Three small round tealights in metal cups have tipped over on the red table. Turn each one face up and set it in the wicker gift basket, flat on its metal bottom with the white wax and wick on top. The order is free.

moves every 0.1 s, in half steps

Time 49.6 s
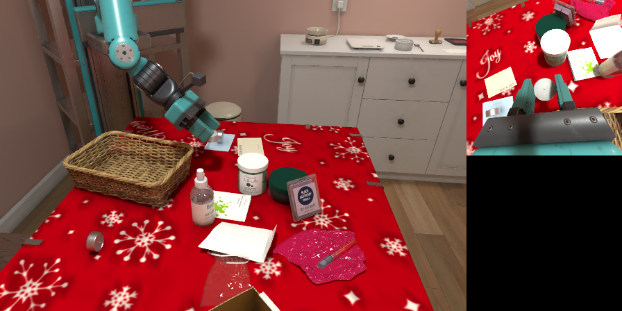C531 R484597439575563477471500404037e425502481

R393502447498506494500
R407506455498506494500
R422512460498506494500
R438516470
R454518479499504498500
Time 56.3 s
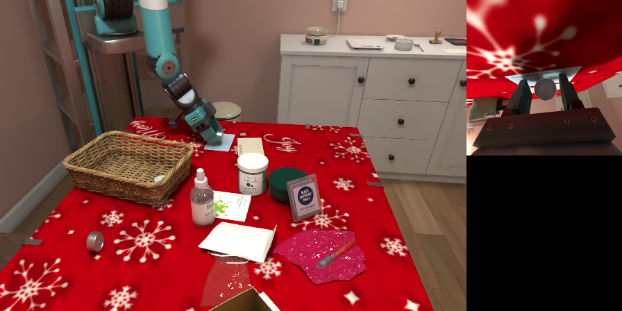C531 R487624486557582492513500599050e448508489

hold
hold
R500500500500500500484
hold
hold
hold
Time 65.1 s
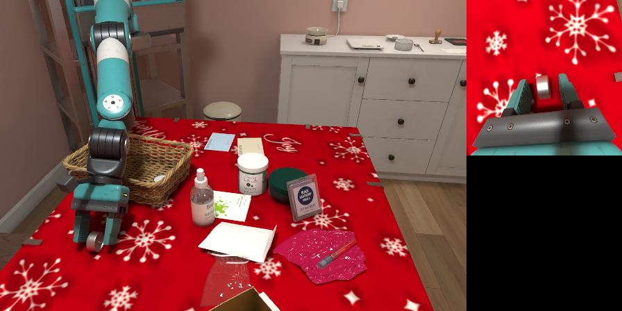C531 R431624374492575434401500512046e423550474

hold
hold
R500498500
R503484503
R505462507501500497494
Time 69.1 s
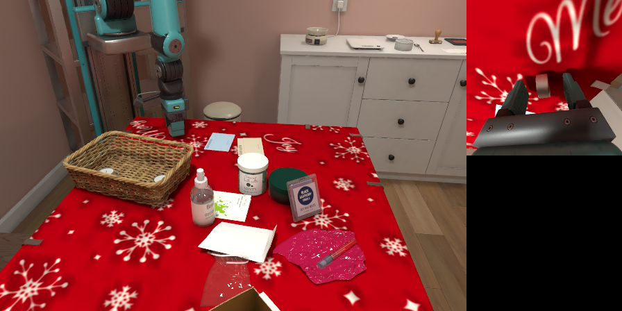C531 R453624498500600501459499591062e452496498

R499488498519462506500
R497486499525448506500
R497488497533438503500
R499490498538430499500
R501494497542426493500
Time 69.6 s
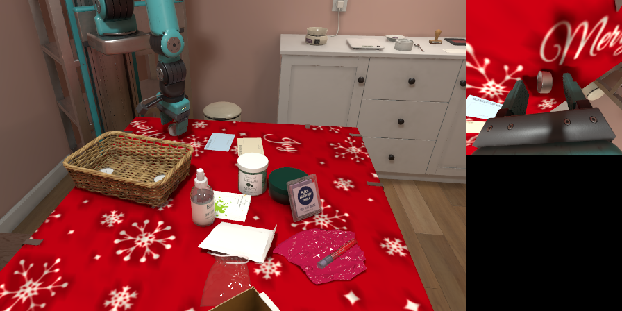C531 R453621497491597523423479560062e448495496

R501498496545424488500
R501502497544430486500
R501504497543432482500
R502508499540440481500
R501510497536450481500
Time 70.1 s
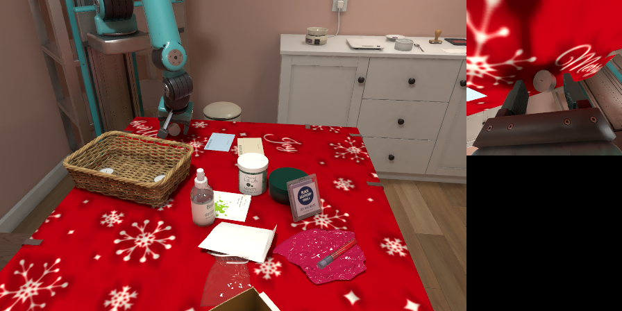C531 R453621496480585549402480495062e447505490

R504510499532458482500
R502508499526464484500
R503510501521472488500
R502508499517480489500
R502506499510488492500
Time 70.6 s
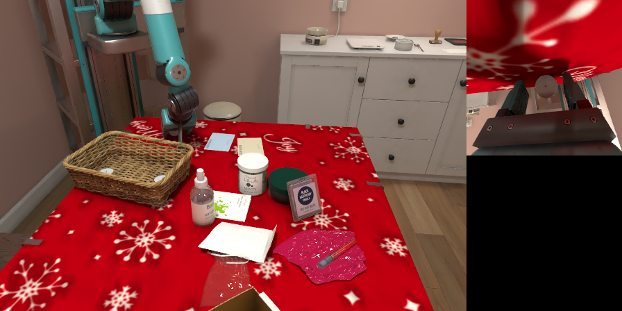C531 R454624496474575561407498463062e448514487

hold
hold
hold
R500500500500500500471
hold
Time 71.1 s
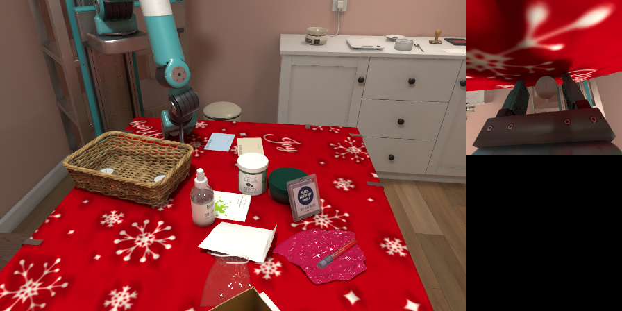C531 R454624496474575561408500461050e448514487

hold
hold
R500494500
R500474500500500500496
R501446496498502501500
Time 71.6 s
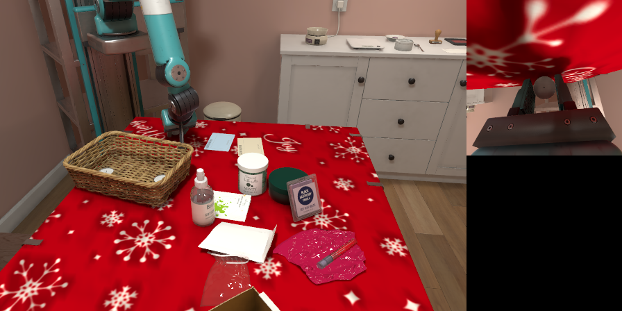C531 R454622496474574561408500461037e448512487

R500420489491504499500
R497408475482510496500
R495414446459520492500
R488432415440528488500
R480454392427530486500
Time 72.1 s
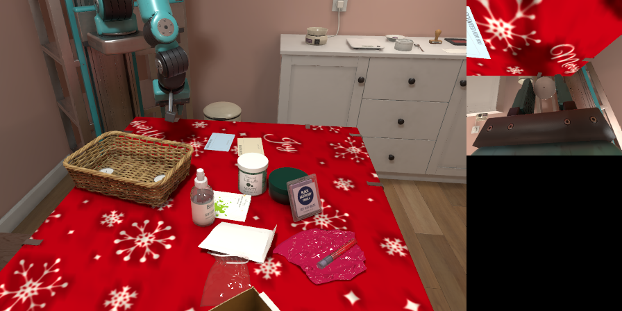C531 R453602486486590542403496474037e439488495

R471470379421528488500
R463478375419526489500
R457480371417522490500
R457488371421516493500
R462500367424512496500
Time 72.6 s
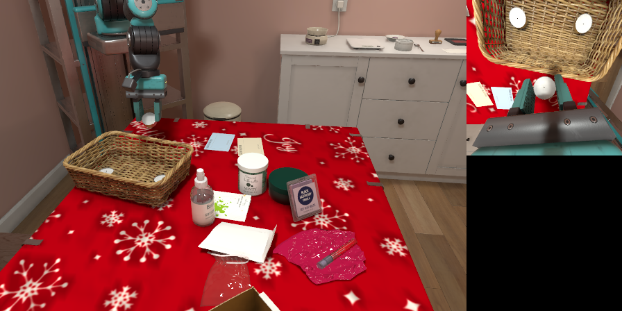C531 R443595453498597475400497498037e431478499

R468510378433508497500
R476516394442502498500
R483520413451500499500
R487524428460498500500
R490526450470498500500
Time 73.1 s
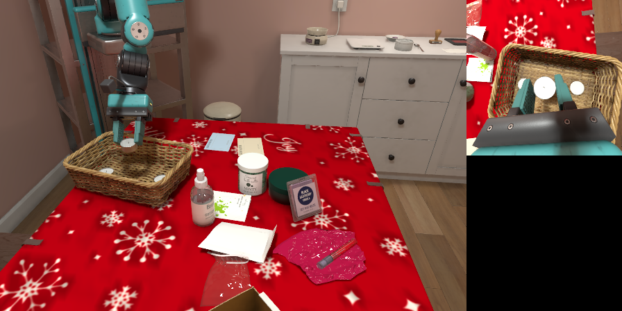C531 R437599428499574433400500502037e432490490

R495526468478498499500
R499518485
hold
hold
hold
hold
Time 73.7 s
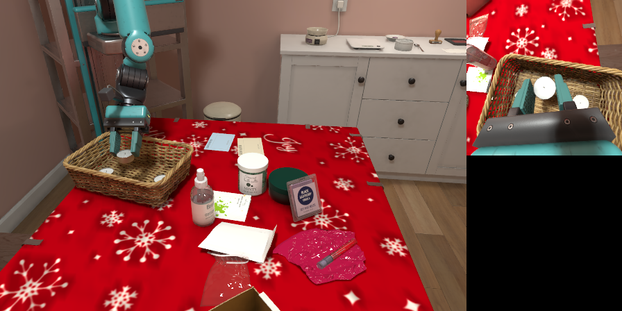C531 R436602423499567426400500501037e432496486

R500522500
R500542500
R500560500
R500562500
R501562502
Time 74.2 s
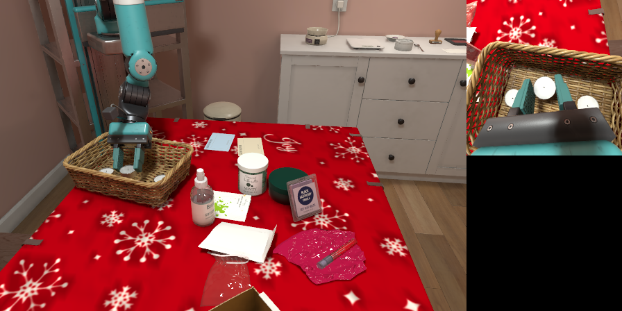C531 R436615423499567426400500501037e434506483

R500548500
R500536500
R500526500
R500514500
hold
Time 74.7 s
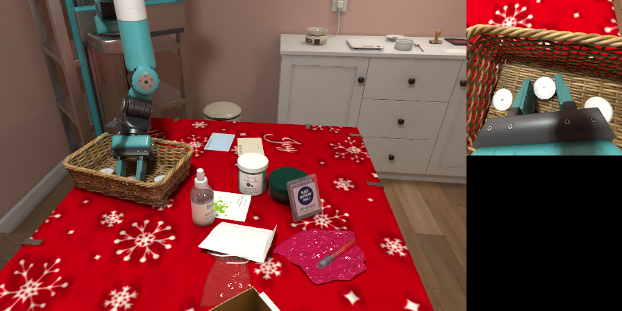C531 R436622423499567426400500501037e435514480

hold
R501502502500500500523
hold
hold
hold
R500490500
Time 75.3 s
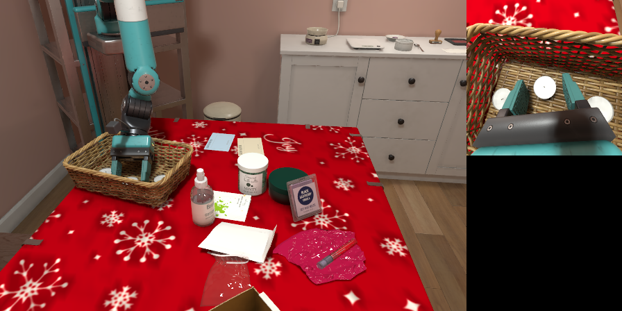C531 R436622423499567426400500501060e436514480

R500470500
R500446500
R500426500
R500416500
R499416498
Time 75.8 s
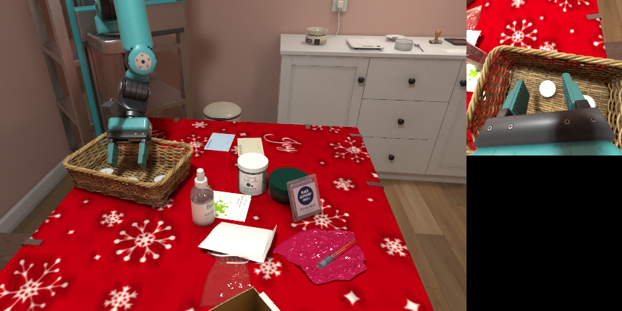C531 R436608423499567426400500501060e434501484

R499422498
R500430500
R500444500
R500456500
R500472500
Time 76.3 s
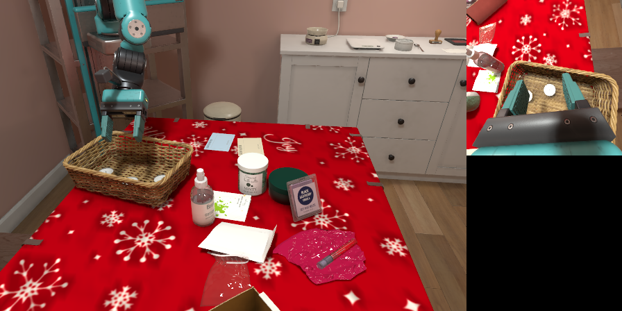C531 R436591423499567426400500501060e430487491

R500486500
hold
hold
hold
hold
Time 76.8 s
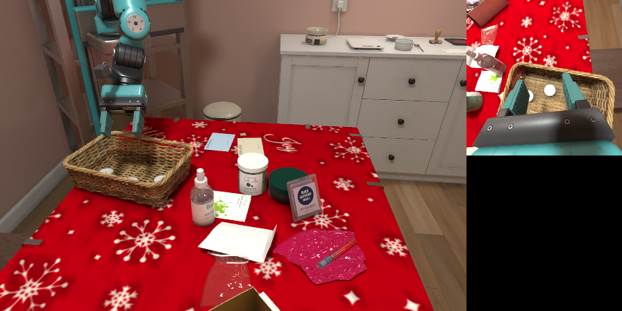C531 R436590423499567426400500501060e430486492

hold
hold
hold
hold
hold
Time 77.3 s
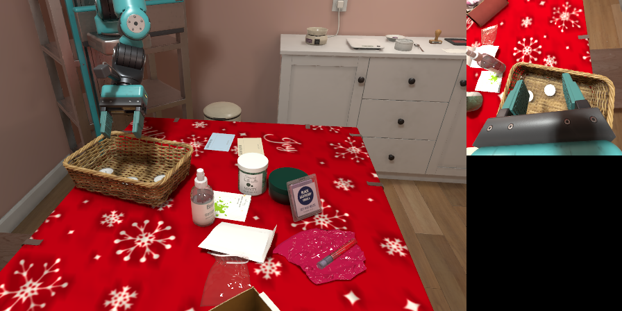C531 R436590423499567426400500501060e430486492

done
